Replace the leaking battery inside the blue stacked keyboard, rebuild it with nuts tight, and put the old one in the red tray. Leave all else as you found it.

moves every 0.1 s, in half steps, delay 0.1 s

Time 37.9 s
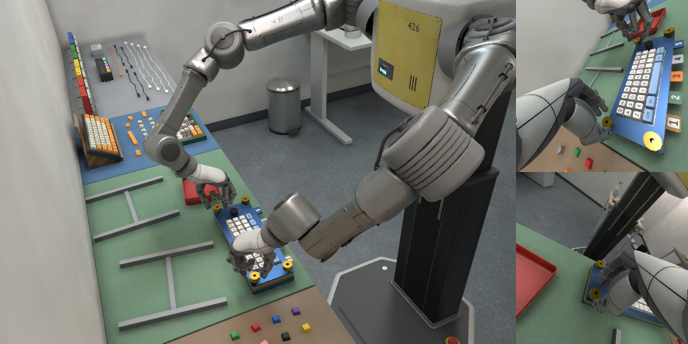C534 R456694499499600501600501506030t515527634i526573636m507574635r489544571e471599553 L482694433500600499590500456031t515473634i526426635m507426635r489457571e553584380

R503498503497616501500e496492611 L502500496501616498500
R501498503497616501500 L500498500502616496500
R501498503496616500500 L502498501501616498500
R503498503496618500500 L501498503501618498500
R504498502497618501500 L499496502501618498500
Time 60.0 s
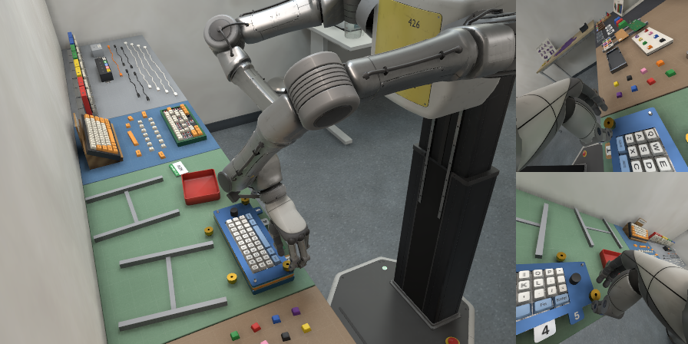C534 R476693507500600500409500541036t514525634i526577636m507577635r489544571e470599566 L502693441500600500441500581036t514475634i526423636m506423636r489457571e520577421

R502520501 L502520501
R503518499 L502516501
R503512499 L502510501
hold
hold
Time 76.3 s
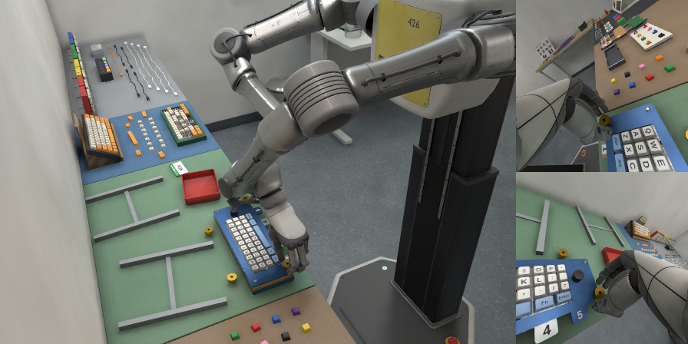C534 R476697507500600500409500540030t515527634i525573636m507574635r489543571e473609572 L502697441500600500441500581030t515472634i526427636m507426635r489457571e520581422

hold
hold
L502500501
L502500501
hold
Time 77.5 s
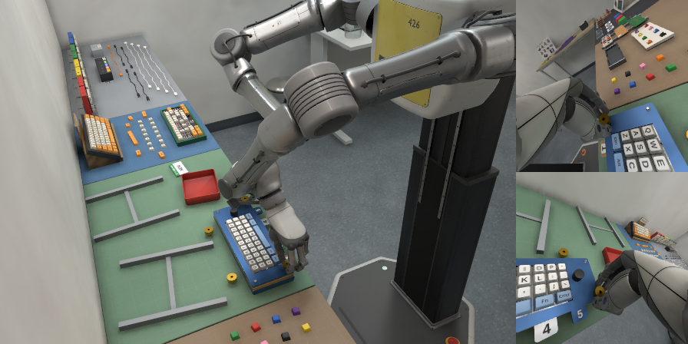C534 R476697507500600500408499539020t515532634i525567636m507569636r489543571e473610572 L502698441500600500440500580019t516468634i526432636m507431635r489457571e519582422

R504500500500498500500t501509498i499497498m500498498r500500499 Lt501495499i499503499m500501499
R504500500500496500500t501515496i499495497m500495497r500500497 L502500501500498500500t501488497i499505498m500502498r500499498
R504498500500494500500t501515496i499493498m500494498 L502500501499494502500t502485496i499507498m499504498r500500497
R502498501500488500500t501514496i499492498m499493498r500500497 L502498501499488502500t501489497i499506498m499504498r500500497
R502498501500472500500t501513496r500500497 L502498501502472501500t501490497r500500497
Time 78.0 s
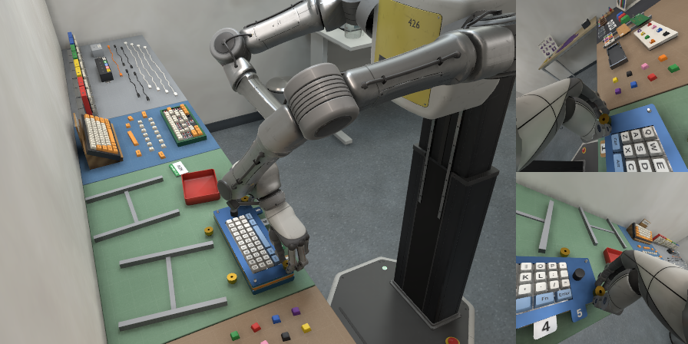C534 R476697507500600501407500536017t516533634i526566635m507568635r489543569e473609572 L502698441500600500437500578017t516467634i526434636m507433635r489456569e520582422

R502498501500450500500t501513496r500500497e492468525 L503498499502450501500t501490498r500500497
R502498501498420499500t501513496r500500497 L503498499500420500500t501490498m500503499r500500497
R502498501498396499500t501513496r500501497e492436557 L504498502500396500500t501489497r500499497
R502496501500384500500t501514496r500501497 L502498501502386501500t501487497i498507498m500504499r500499497
R502496501500382500500t501514496m500495498r500501497e499430560 L503498499502384501500t501486495i498508497m500505498r500499497
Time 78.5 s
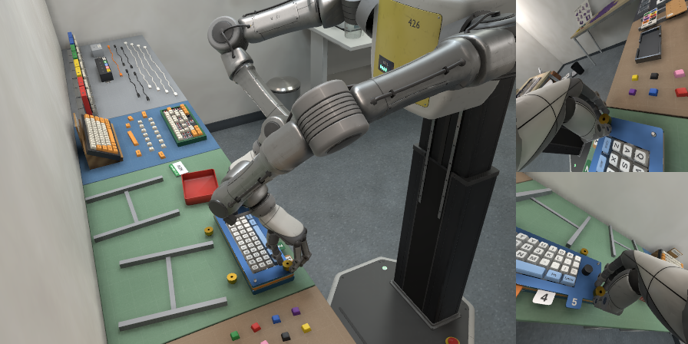C534 R476697507500600500401500483017t516533634i526565635m506567635r489544564e471600580 L502698441500600499406500534017t516467634i526434636m506433635r489456564e523588414

R503496499498382499500t501514496i499494498r500501498 L504498500502382501500t501485496i498509497
R503496499498380499500t501514496e505452545 L504498500502382501500t501486495r500499498
R500496500498382499500t501514496r500502499 L504498500501384503500t501485496
R500496500501382498500t501515496 L504498500503384503500t501485496i499508498r500498499e571508421
R500496500501382498500t501515496 L504498500503382503500t501485496
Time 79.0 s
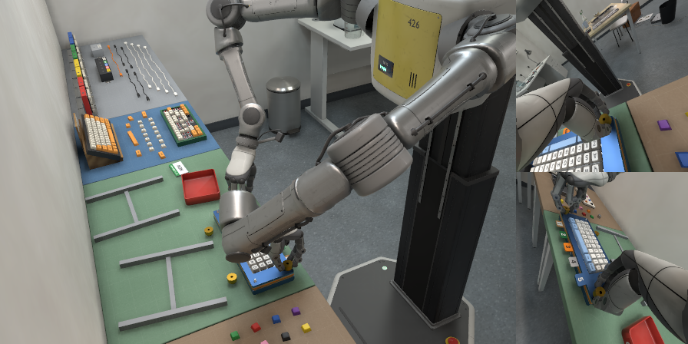C534 R476697507499600500464500407017t516532634i526564635m506566635r489546561e472587593 L502698441500600499423499437016t516467634i526434635m506434634r489454561e537595396

R500498500501380498500t501515496 L504498500504382502500t501484496m500503499
R500498500499380497500t501515496 L504498502502382501500t501485496
R500498500499382497500t501515496 L504498502501384503500t501484496
R500498500500382500500t501515496 L504498502501384503500t501485495
R501498498500382500500t501514496 L504498502503382503500t501485495
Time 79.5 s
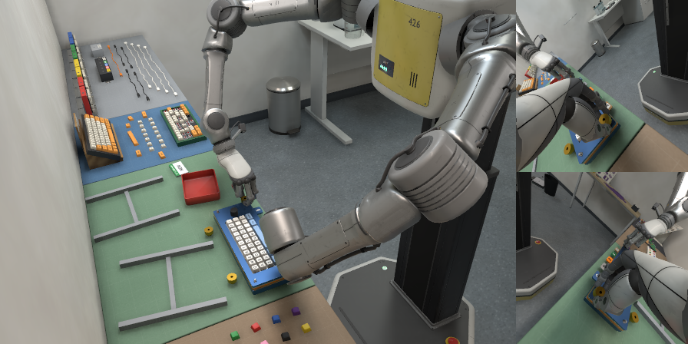C534 R476697507500600500563500422017t516532634i526565635m506566635r489547560e471591589 L502698441501600499516499401016t516467634i526435636m507434635r489453560e557593378

R502498496503382499500t500514496 L503498503503382503500t501485495m500504498
R501498498503382499500t500514496 L502496505501384503500t500485495
R502498496502380501500t500514496m501496498 L500496504499384502500t500485496m500504499e471498518
R502498496502382501500t500514496 L500498504497382501500t501485496m500503499
R503496497502382501500t500515496 L504498502497382501500t501484496i498505498
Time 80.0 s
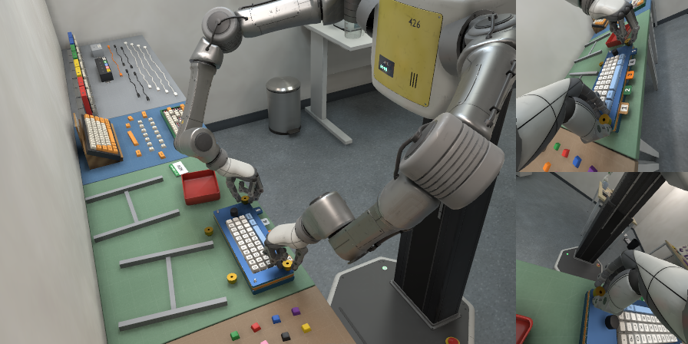C534 R476697508500600499599500514017t516533634i526565635m506566635r489547560e469593563 L502697441501600502593500463017t515469634i526436635m507435634r489453560e557586377

R503498497502382501500t500515496 L506498502497384501500t501484495e461560538
R503498497502380501500t500514496 L503498503497384501500t501483495i498506498
R503498497504380502500t500514496e519464411 L503498503496384500500t500484495i499508497e450568557
R503498499504382502500t500514496i498493498 L501498503496382500500t500485496e453568561
R504498500502390501500t500514496 L501498503496390500500t500485496
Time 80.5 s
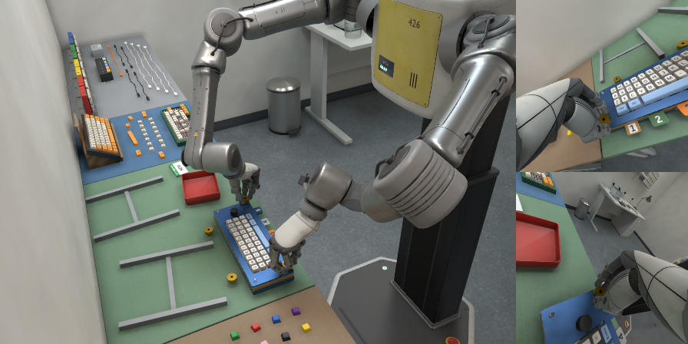C534 R475697507500600499537501593017t516533634i526566635m507567635r489547560e472586540 L502698441500600502579499562016t516467634i526435636m507434634r489453560e550601385

R504498500502428501500t500514496 L503496503496430498500t500485496i498507498
R504498500502470501500t500514496 L503496503496472498500t500484495
R504498500t500514496 L501498503t500485496
Rt500514496 Lt500485496
Rt500510497i499494498m500496498 Lt500489497i499506498m500503499
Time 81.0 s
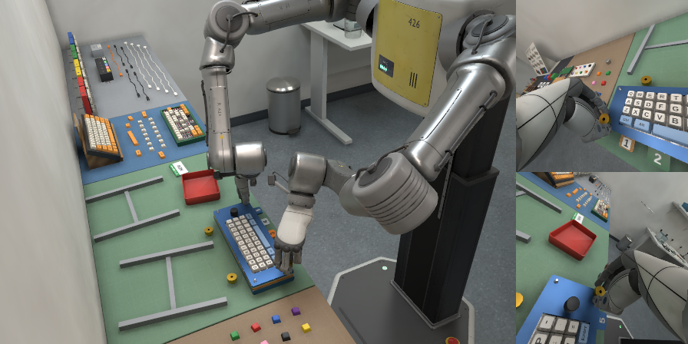C534 R475697507500600500486500599017t516533634i526566636m507567635r489547560e474580531 L502698441500600500537500593016t516467634i526434636m507434635r489453560e545610393

Rt500503499i500498499m500499499 Lt500496499i500502500m500501500
R504498500500502500500t500499500i500501500m500501500 L502498501500502500500t500501500i500499500m500499500
R504496500500506500500 L502496501500506500500e496490498
R502492501498510499500t500499500i499501500 L502492501500510500500t500501500i500499500m500499500e498486495
R502484501498522499500t500499500m500501500 L501484503500522500500i500499500m500499500e500476489
R502478501500538500500t500497500i500502500m500503500 L501478503500540500500t500502500i500497500m500497500e507464479
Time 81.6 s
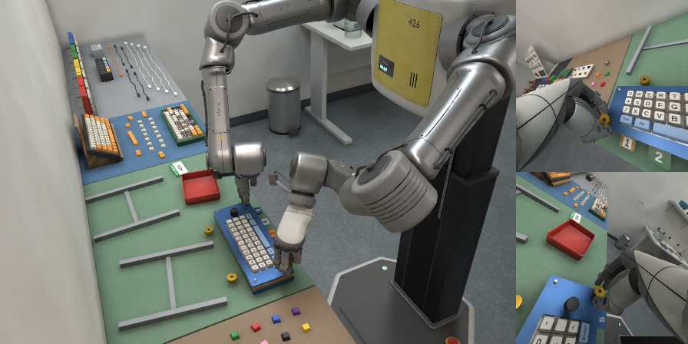C534 R476697507500600500490500599021t515532634i526568636m507569635r489547560e474580532 L502697441500600500540500591020t515469634i526432636m507432635r489453560e545608392

R501482503500570500500t499496500i500506500m500505500r500499503 L501482503500570500500t499505500i500494500m500495500r500502503e516448466
R501494503500598500500r500499505 L500492500500598500500t499503500i499495500r500503507e532440453
R501500503500614500500i500503500r500499506 L502498501500612500500r500503507e543438448
R501500503498616499500r500499506 L504498502502616501500r500501506e550434447
R501500503497616501500r500499505 L504498502502618501500r500500504
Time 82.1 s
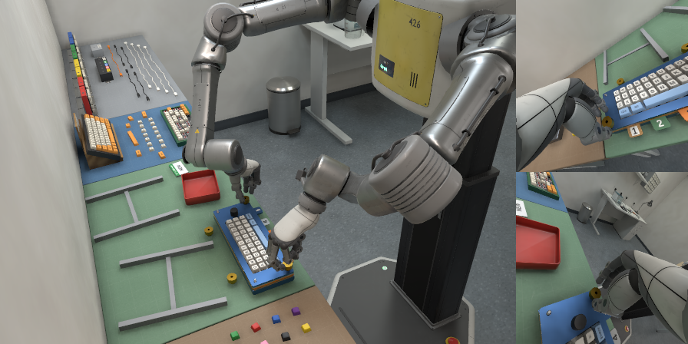C534 R476694507500600501553499585030t515528634i525574636m507574635r489546565e471585542 L502694441500600499588500548029t515473634i526427636m507427635r489456566e550596384

R501498503497616501500r500498504 L502498501502618501500m500499501r500500503e540442465
R500500504498618499500 L502498501502618501500
R500498504498616499500 L502498501503616499500m500499500
R500500504498616499500e502506607 L503498499501616498500
R501498503497616501500 L503498497501616498500
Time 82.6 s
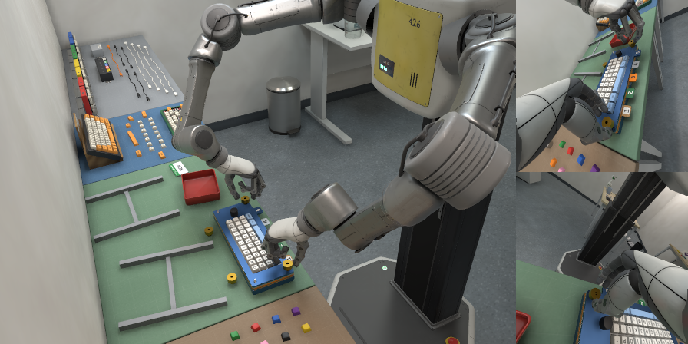C534 R476694507500600501600500499030t515528634i526574636m507574635r489543571e469590566 L502694441499600499586500449030t515472634i525426636m507426636r489456571e559584376

R501500503497618501500 L503498497501616498500
R502498501497618501500 L503498499501616498500
R503498503497618501500 L499498502501618498500
R503498503497616501500 L499498502501616498500
R502498501496616500500 L499498502501616498500
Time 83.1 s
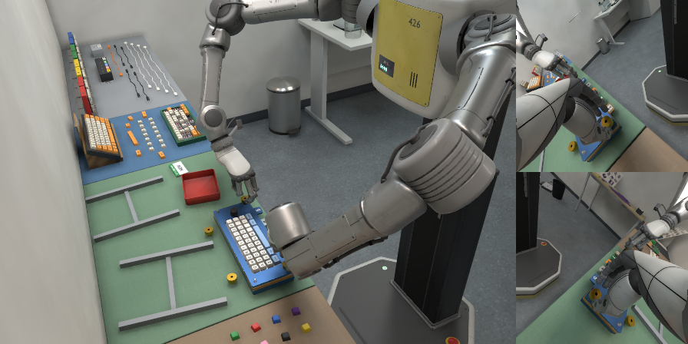C534 R476694507500600502550502414030t515528634i526574636m507574635r489543571e471587590 L503694441499600499500499400030t515472634i525426636m507426635r489456571e554588380

R503498499497616501500 L499498502499616497500
R503496499497618501500 L499498502498616499500
R503496499498616504500e496520479 L499498502498616499500
R506498502501616503500 L501498503496618498500
R506500507504616502500 L503496503496618498500e432482591
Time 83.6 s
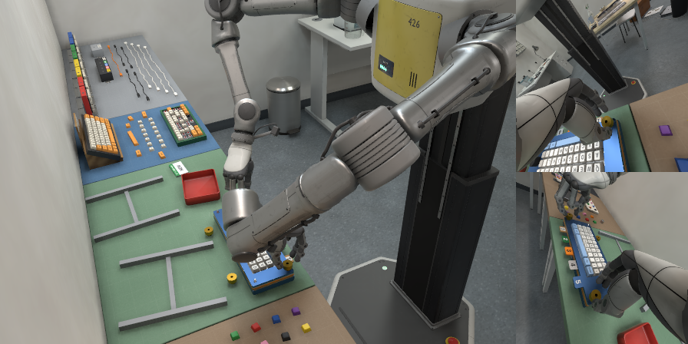C534 R475694506501600499452500412030t515528634i526574636m507574635r489543571e471583591 L502694441499600501415499448030t515472634i525426636m507426635r489456571e535590397

R505500504501618503500 L501496503496616498500
R504500500503616503500e497570428 L501498503498616499500
R504500500503616503500e500568422 L501500503498616499500
R505500498503612503500 L501500503498612499500
R507510499503586503500e509560445 L502510501497586501500
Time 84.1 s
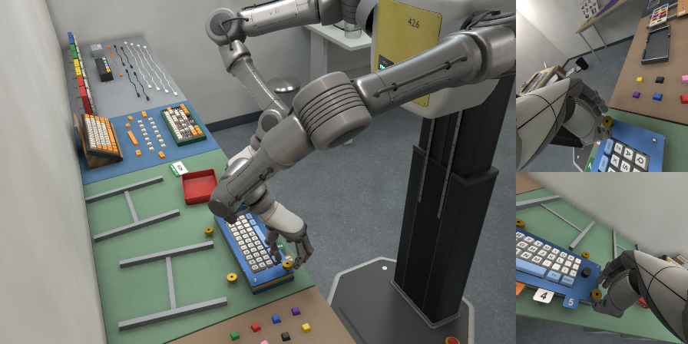C534 R475694507501600499400501496030t515528634i526574636m507574635r489543571e471599579 L502694441500600501411499546030t515472634i525426636m507426635r489456571e522582416

R506518500504556502500e510544459 L501518503497556501500
R503516499504528502500e506524474 L503516503498528499500
L501506503
hold
hold
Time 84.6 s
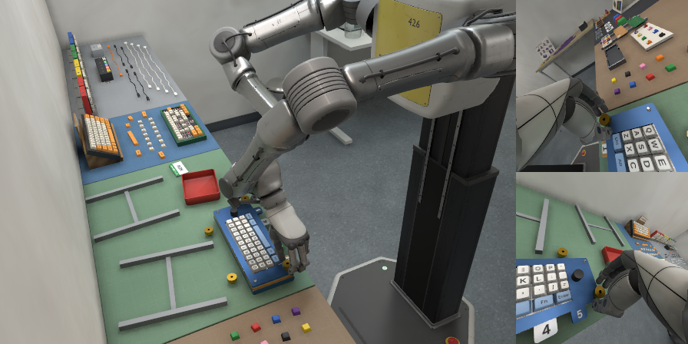C534 R476697507500600500409500541030t515528634i526574636m507574635r489543571e473609571 L502697441500600500441500581030t515472634i525426636m507426635r489456571e519580423

R504498500499498502500t500501500i500497499m499498500 Lt500497500i500503500m500502500
Rt501504500i500493499m499495500 Lt501494500i500507500m500505500
R502498501500496500500i500494500m500495500 L503498499500498500500
Rt501504500m500495500 L503500499500496500500t501495500i500507499m500505500
Rt500503500i500496500m500495500 Lt500500499i500502499m500505500
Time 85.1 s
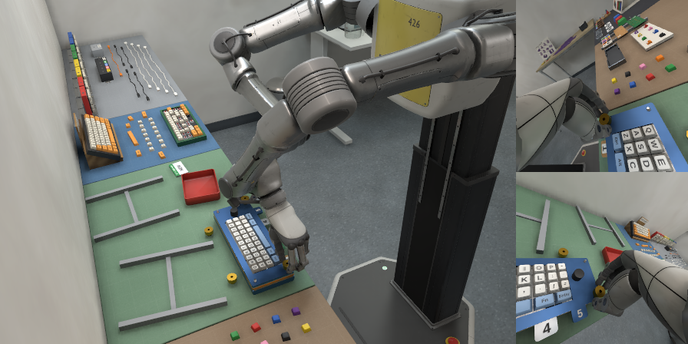C534 R476697507500600500408500539022t515531634i526568635m507570635r489543571e473608571 L502697441500600500440500580021t515468635i526432636m507430635r489456571e519580423

R503498499500498500500t500499500i500495500m500495500 Lm500505500
Rt500501500i500499500m500499500 L503498499500498500500t500498500i500502500m500500499
R503498499500496500500t501507499i499497499m500498499r500500499 L502498501500496500500t501492499i499505499m500501499
R504498500500494500500t501513497i499495498m500495497r500500497 L502498501501494503500t501486497i499507498m500504498r500500497
R503498499500488500500t501512497i499494498 L503498499501488503500t501486496i499507498m500506498
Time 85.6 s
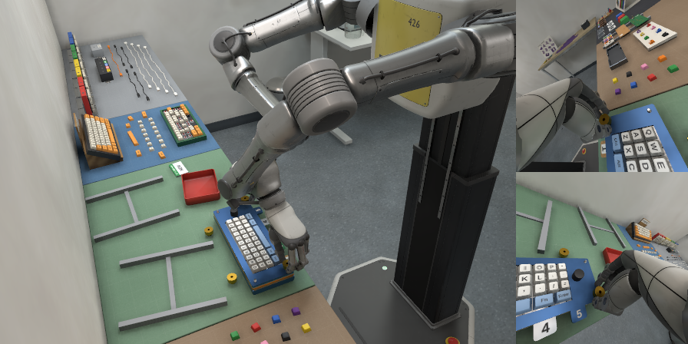C534 R476697507500600500407500537019t515532634i526567636m507567636r489543571e473608571 L502697441500600500438501579019t515468635i526433636m507433635r489456571e519581423

R503498499500472500500t501513497i499492498m500493498r500500497 L503498499500472500500t501490497i499506498m500505498r500500497
R503498499500450500500t501512497m500493498r500500497e493470523 L503498499500450500500t501490497r500500497
R502498501499420502500t501513497r500500497e490452539 L503498499500420500500t501489497i499506498r500500497
R503498499498396499500t501513496r500500497 L503498499502396501500t501488497i499507498r500499497
R503498499498384499500t501515496m499493497r500501497e497436566 L503498499502386501500t501486496m499506498r500499497
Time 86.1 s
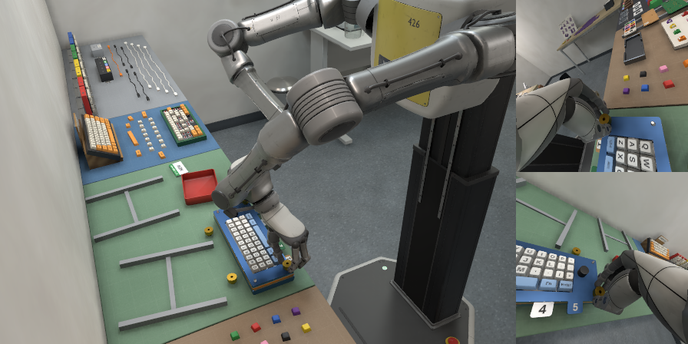C534 R476697507500600500400500503017t516533634i526565636m507566636r490543566e471602576 L502697441500600499415500552017t516467634i526434636m507433635r489456566e521585418

R503498499500382500500t501515496r500501497e503442572 L503498499502382501500t501485496i498508498r500499497
R503498499500382500500t501515496 L504498500502382501500t501485496r500499497
R503498499498382499500t501515496r500501498 L504498500502382501500t501486496e557520424
R503498499498382499500t501515496 L504500500502384501500t501485496r500499498
R502498501499382497500t501516495r499501499 L504500500501384503500t501485496r500499499
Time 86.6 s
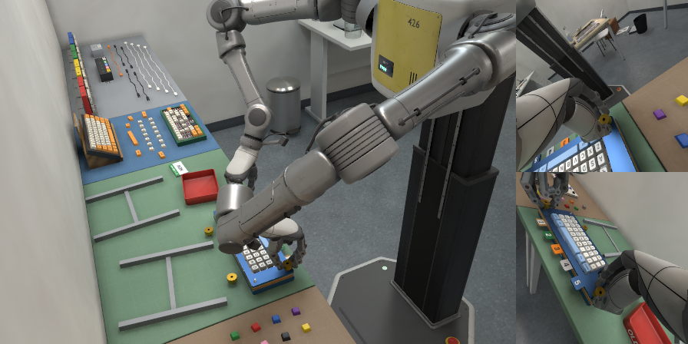C534 R476697507499600501446500416017t515532635i526564636m506565635r489545562e472589592 L502697441500600499411500454017t516467634i526434636m506434635r489455561e533592401

R500498500499382497500t501516495r499502499 L504498500503382503500t501485496
R500498500501382498500t501516495 L504498500503382503500t501485496
R500498500501382498500t501516496 L504498500504382502500t501485496
R501498498501382498500t501515496 L504498500502382501500t501485496
R501498498501384498500t501515496 L504498502501382503500t501485496
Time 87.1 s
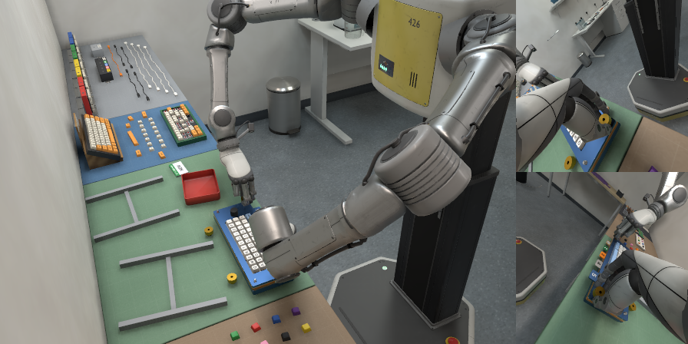C534 R476697507499600500546501411017t516532634i526565636m506566635r488547560e472589591 L502697441501600499495499400016t516467634i526434636m506434635r489454560e553592381

R501498498501384498500t501515496 L504498502501382503500t501485495
R501498498501382498500t501515496 L503498503501384503500t501485495
R501498498502382501500t501515496 L500498504501384503500t501485496e490484504
R502498496502382501500t501515496 L500498504498382504500t501485496
R502498496502384501500t501515496 L504498502499382502500t501485496m500504498e475530520
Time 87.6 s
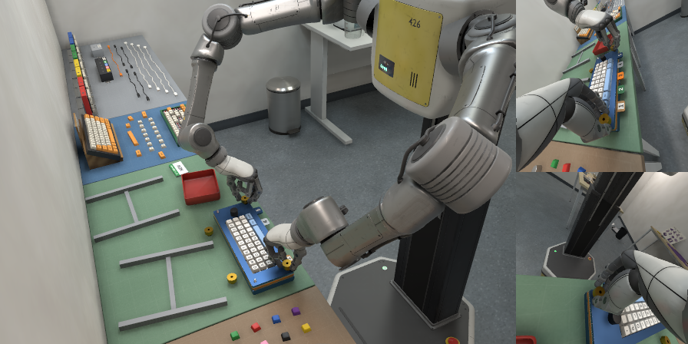C534 R476697508500600499600500495017t516533634i526565636m506566635r488547560e469592567 L502697441501600501583500445016t516467634i526435636m506434635r489454560e559586376

R501498498502384501500t501515496 L504498502497384501500t501484495e464542529
R503498499502382501500t501515496 L503498503497384501500t501484495e458558539
R503498497504382502500t501515496 L503498503496384500500t501485495e452564547
R503498497504382502500t501515496 L503498503496382500500t501485496e451568556
R503498497502382501500t501515496 L503498503496382500500t500485496e454568559
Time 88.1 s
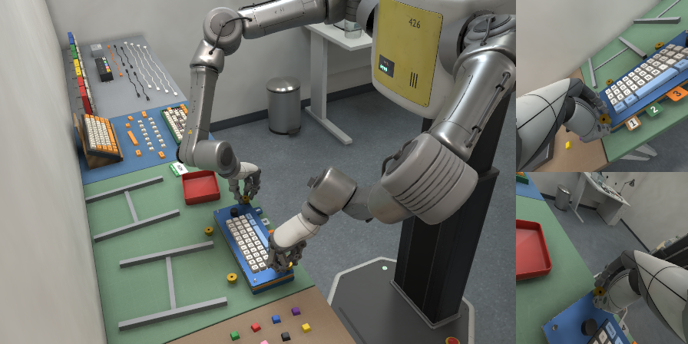C534 R476697507500600499555501583017t516533634i526565636m506566635r488547560e471587543 L502697441500600502590499544016t516467634i526434636m506434635r489454560e552597383

R503498499502390501500t501515496 L503496503496390500500t500485496
R503494497500428500500t501515496 L503494503496430498500t500485495
R503490497t501515496 L503490503496472498500t500485495
R504486500t501515495i498493497 L501486503t500485496
R504486500t500515495 L501484503t500486496i498508497
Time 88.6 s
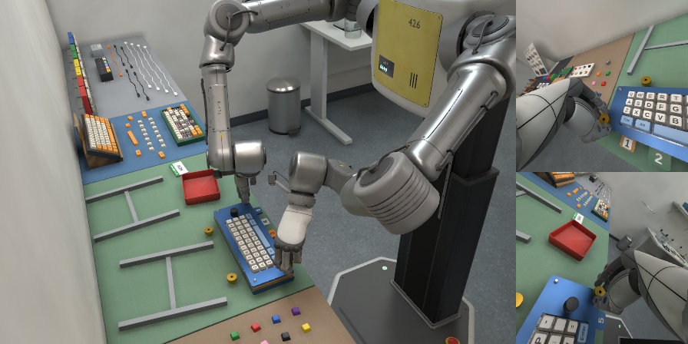C534 R475696507500600500485500599017t516533634i526565636m506566635r488547560e474579532 L502697441500600501537499593016t516467634i526434636m506434635r489454560e546609392

R504490502t500515496 L501488503t500486496
R502494501t500515496 Lt500486496
Rt500515496 Lt500486496
Rt500515496 Lt500486496i499509497
Rt500515496 Lt500486496
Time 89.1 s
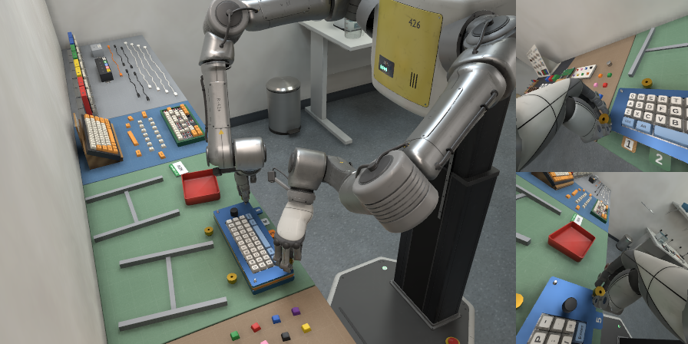C534 R476694507500600500486500599017t516533634i525565635m506566635r488547560e474577532 L502695441500600500537500593016t516466634i525434636m506434635r489454560e545608392

Rt500515496 Lt500486496
R503498503t500515495 Lt500486496
Rt500515495 L501496503t499486496
Rt500515496 Lt499486496
R501500503t500515496 Lt499486496
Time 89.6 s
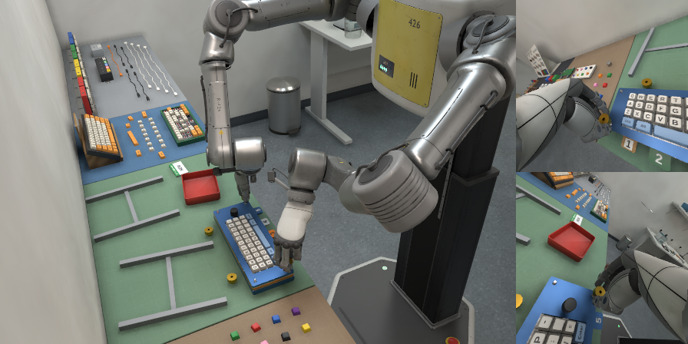C534 R476694507500600500486500599017t516533634i525565635m506566635r488547560e474577532 L502695441500600500537500593016t516467634i526434636m506434635r489454560e545608392

Rt500515496 Lt499486496
Rt500515496 Lt499486496
R502494501499498502500t499515496 L502494501500508500500t499486496e497486497
R500486500t499515496 L502486501500520500500t499486496e500474489
R488480497500494500500t499515495 L496478498500544500500t499486496e507458477
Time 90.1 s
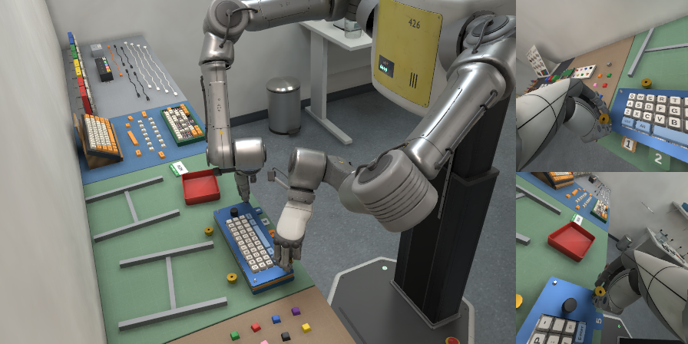C534 R476694507500600500485500599017t516533634i525565635m506566635r488547560e474577532 L502694441500600500539500592016t516467634i526434636m506434635r489454560e545608392

R471476492500488500500t499515495m501494498 L489476495500570500500t499486496e520444463
R449480488500482500500t499515495 L482480492502592501500t499486496e532432453
R428490481500480500500t499515496 L473486487502604501500t499486496e543428448
R414500478500480500500t499515496 L466494484502610501500t499486496e545434454
R409508475499482502500t499515496i499493498 L460498481499614502500t499486496e542440461
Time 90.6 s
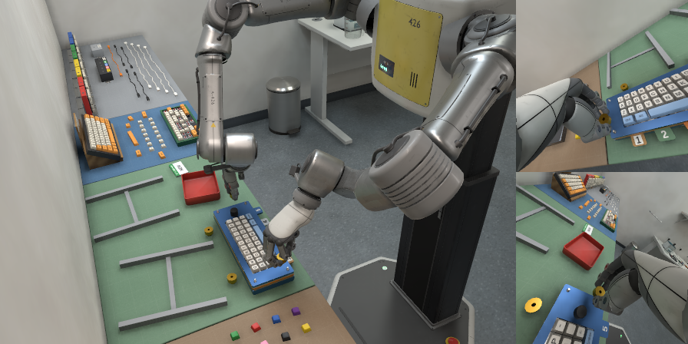C534 R466690504500600500474500597017t516533634i525565635m507567636r488547560e474574532 L498690439500600500586500551016t516467634i526434636m506434635r489454560e550593383

R416516478499486502500t499515495 L455500479501614503500t499486496e530448474
R430526482499488502500t499515495m499493497e502558501 L447500476502612501500t499486496e514466486
R453540489499492502500t499515496e503568497 L440502473503612499500t499486496
R474552496499496502500t499514496e509566495 L434502471500614500500t499486496
R489554500t499514496e512558487 L439508470500604500500t499486496
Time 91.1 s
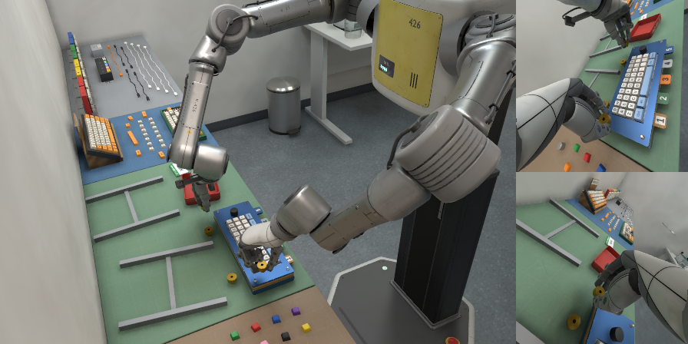C534 R446696499501600501463500593017t516533634i526566635m507567636r488547560e475584532 L485691434500600499590500456016t516467634i526434636m506434635r489454560e555582378

R497544501499498502500t499514496 L447518476502590501500t498486496
R503530503t499514496 L461534484503568499500t498486496
R503514503t499514496 L478548491500540500500t498486496
R504504502t499514496 L490552498500518500500t498486496
Rt499514496 L499546502t498486496
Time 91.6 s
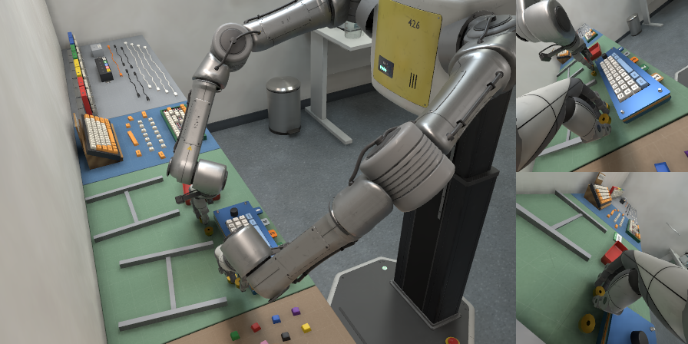C534 R444706499500600500462500592017t516533634i526566635m507566636r488547560e476593530 L473698428500600500540500408016t516467634i526434635m506434635r489454560e546594387

R504498502t499514496 L501532503t498486496
Rt499514496 L501516503t498486496
Rt499514496 L501504503t498486496
Rt499514496 Lt498486496
Rt499514496 Lt498486496
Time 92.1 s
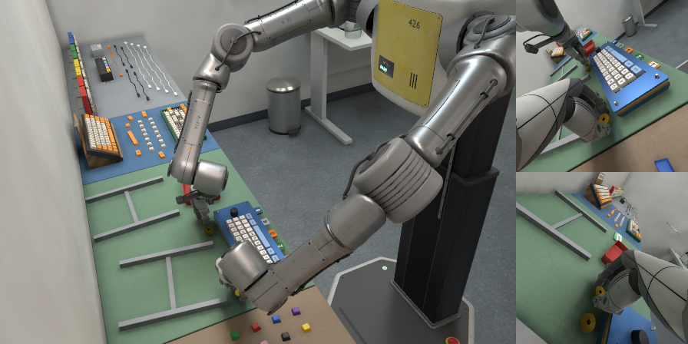C534 R445706498500600500462500592017t516533634i526566635m507566636r488547560e477593529 L473706428500600500538500407016t516467634i526434635m506434635r489454560e545601390

Rt499514496 Lt498486496
Rt499514496 Lt498486496
Rt499507498i499496499m500496499 Lt499493498i499504498m500502499
Rt500499500i500499500m500499500 Lt500499500i500501500m500501500
Ri500501500m500501500 Lt500501500i500499500m500499500
hold
R501496503t500500499i500501500m500501500 L504496502t500501500i500499500m500499500
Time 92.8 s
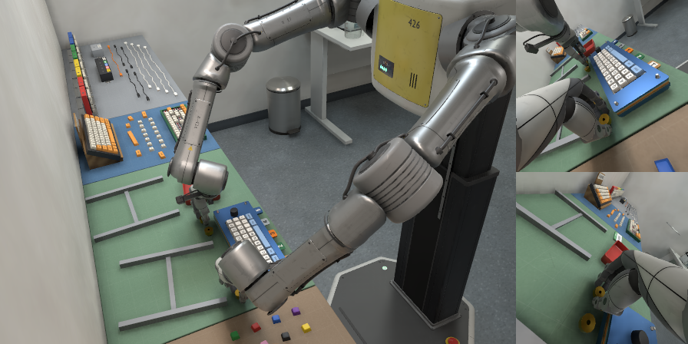C534 R445706499500600500462500592020t515531634i526567636m507567636r488547560e477593530 L473706428500600500538500407019t515468634i526433636m506433635r489454560e545601390

R501490503t500499500i500502500m500502500 L504488502i500499500m500499500
R501474503t499496500i500505500m500506500 L501474503t499504500i500495500m500495500
R504456502t499493500i500509499m500509499r500498505 L501456503t499507500i500491500m500492500r500502505
R503440503t499495500i500507500m500506500r500499505 L504442502t499505500r500503507
R501430503m500503500r500499506 L504428502i499496500r500503507
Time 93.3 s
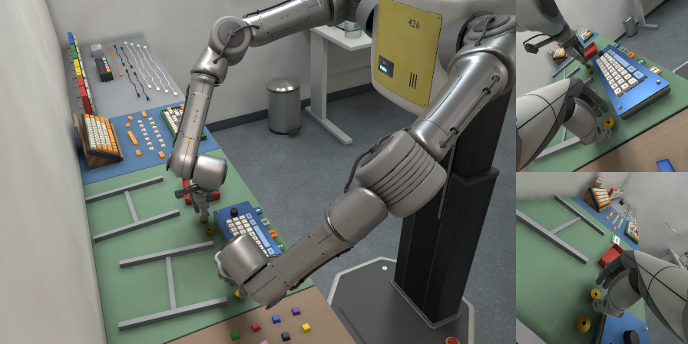C534 R445700498500600500462500592033t515526634i526574635m507575635r489546563e476589530 L473700428500600500538500408032t515474634i526425636m506426635r489455563e545597388

R501432503r501499506 L503432503r500501506
R501448503 L501448503
R501470503r500499504 L501470503
R501486503r500499502 L499486502
L501496503r500500501
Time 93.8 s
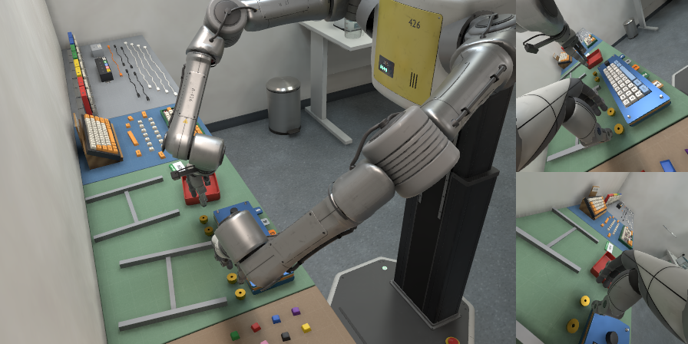C534 R445687499500600500462500592036t514524634i526576636m507577636r489544571e474578533 L473688428500600500538500408035t514475634i525423636m506424635r489457571e546586385

hold
hold
Lt500498500i501496500m501499500
Lt502490500i504474499m501484504r500501507
Lt507462494i507448490m501456503r499492535
Lt510446486i509434472m500426484r493449557
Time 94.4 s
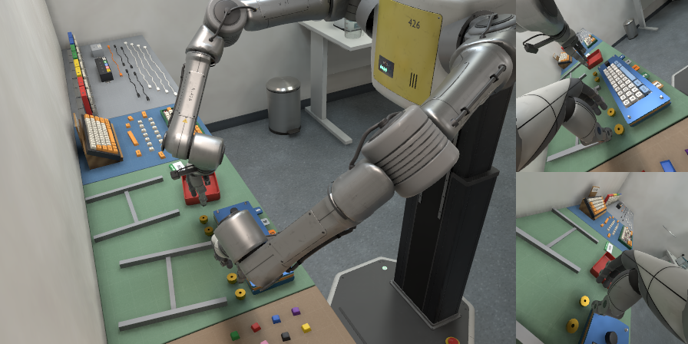C534 R445687499500600500462500592036t514524634i526576636m507577636r489544571e474577533 L473688428500600500538500407039t515472634i527414636m507419637r489457573e546585385

Lt509455485i507450469m499430469r488394528
Lt505475488i504476479m499456470r488396489
Lt502491495i502491489m499482482r493444476
Lt501494496r498483485
Lr499494493
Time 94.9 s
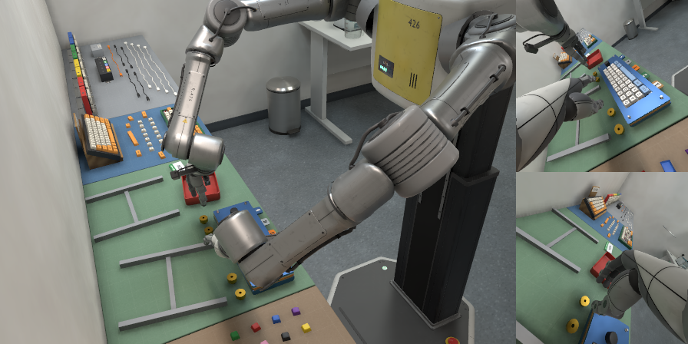C534 R445687499500600500462500592036t514524634i526576636m507577636r489544571e474577533 L473688428500600500538500407062t525416619i537345604m507332608r476346607e546585385

Li500499499
R505498504496502500500t500497500i500504500m500503500 L508496506494502504500i499505506m500504504r501506507
R511496509492506499500t499494500i500507500m500507500 L519492512487506510500t500499499i499509510m500508509r501512513
R523494518484512498500t498491500i500510500m500510500 L535486525475514518500i498511512m500510511r502514514
R536492528474518496500t498489500i500510500m500511500 L555482540463522528500i499506506m500508508r501505505
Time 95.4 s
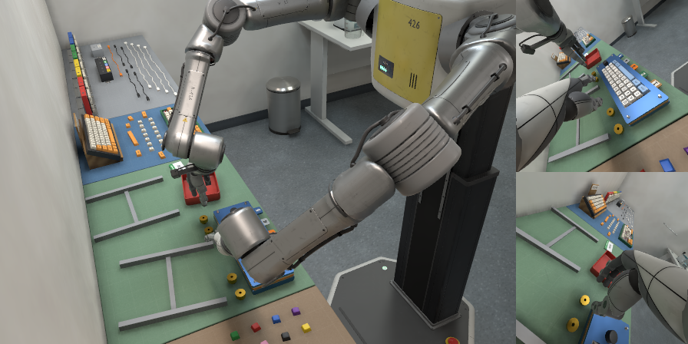C534 R445687499500600498464502593042t514522634i526580636m507580636r489544571e473577535 L474687429497600496536498407055t526412616i536348607m506335610r476348610e547583385

R546490534466522494500t498489500i500510500m500511500 L572478551451528536500i499506505m500507507r501504504
R551488538460524492500t498489500i500511500m500510500 L580478557446532541500i501500500m500502502r500500501
R545490533464522492500 L569476552454530537500i500502502m500503502r500502501e434400587
R533496524474516494500 L550482536465522527500t501498498i499504503m500503503r500503502e463454552
R523498514483512495500 L538492518473514517500t501496496i499506505m500506505r500504503e486496518
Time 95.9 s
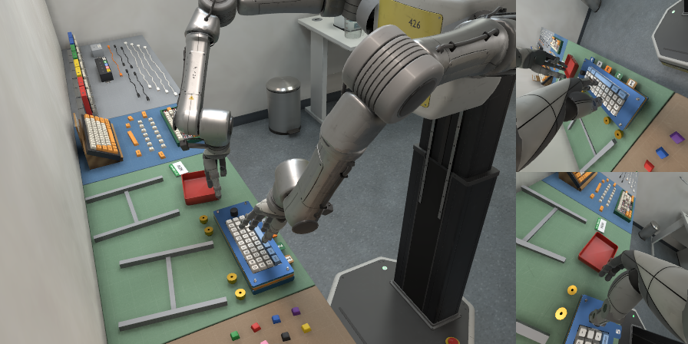C534 R456685505501595470482530594075t511506634i526597636m507596636r489544571e469570556 L489682439463586464519470407046t526412616i536355614m506344620r477355617e538557396

R521498507486510497500 L536498508477512514500t501496496m500506505r500504503e490510509
R521496507486510497500m500501500 L534494512479512515500t499502502i500499499m500501500r500499499e487510512
R526500511483512495500 L537492522475514518500m500498498e483520515
R538506513474516494500 L552488537463520528500e475548518
R546514515466522494500 L572486545450528538500e466584525
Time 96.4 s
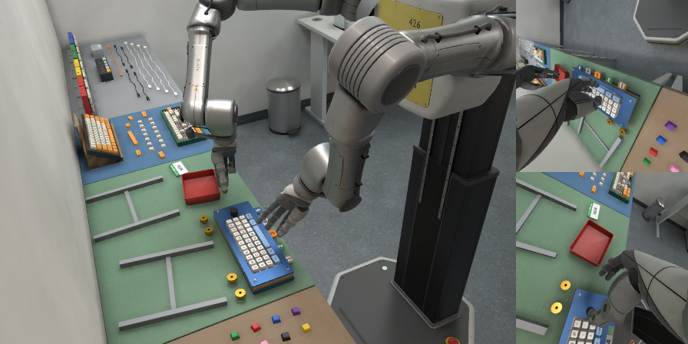C534 R461685507501590456492544590077t511504634i526598636m507598636r489544571e468570567 L497680443446569453515452413041t527411615i535359617m506349623r477357618e535558399

R546518510466522494500e503516545 L584484548443534544500e464626530
R542522504470520494500e504528549 L579486543441534545500e474656532
R529524497478512495500e502534533 L568496534442532545500e499682523
R520528498488508497500e502536516 L552508526442532545500e527686509
R510520496 L533520514442534547500e552668493
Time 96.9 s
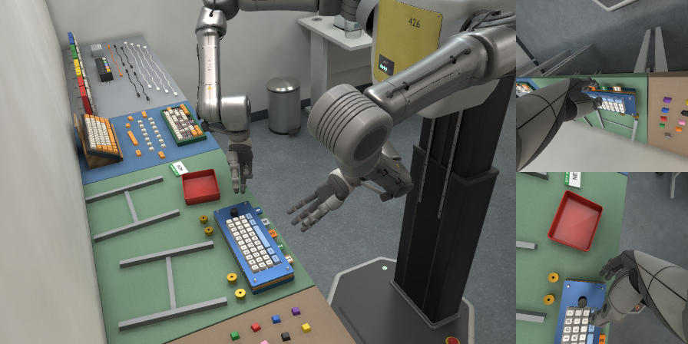C534 R471690508495575435509566575077t511504634i526598636m507598636r489544571e469575580 L514675453416520450517422440042t526412616i535358616m506348623r477357618e529590405

R507514494 L518530503442534545500e564638485
L510538496445532544500e566606482
L505540493450528538500e558580485
L502538494463520528500e546556489
L501536498478514517500e537538489
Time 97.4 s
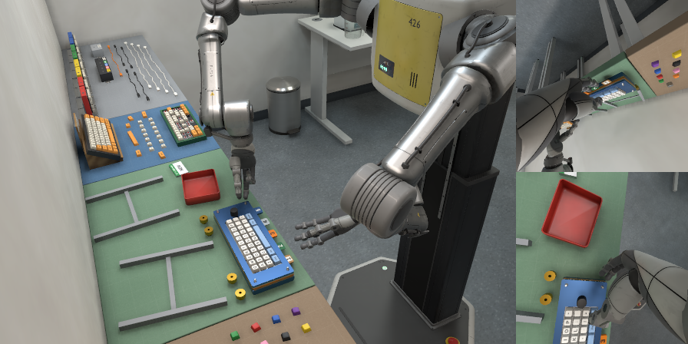C534 R472693507494574433510567574077t511504634i526598636m507598636r489544571e469577579 L518680455408468478537411474042t526412616i535358616m506348623r477357618e543623403

L502528501490508509500e528524490
L503518499e521514491
L503508499498500499500
hold
hold
